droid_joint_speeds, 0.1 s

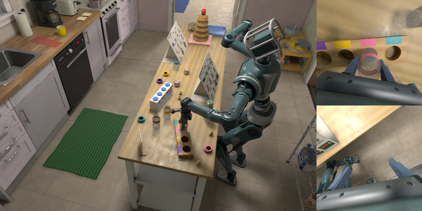R joints 103 -11 80 111 73 97 77, 304 -485 254, 0 0 -100, 0 -100 0, 110. L joints 82 98 -93 110 -93 79 -148, 322 492 85, 1 0 -100, 33 -94 0, 53. Torso joints 371. Base. Camera -170 1525 1297, 42 -61 -67, -83 -56 0

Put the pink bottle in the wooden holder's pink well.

[0.00, 0.00, 0.00, 0.00, 0.00, 0.00, 0.00, 0.00, 0.00, 0.00, 0.00, 0.01, -0.02, 0.01, 0.03, 0.43, 0.000, 0.000, 0.000, 0.00]
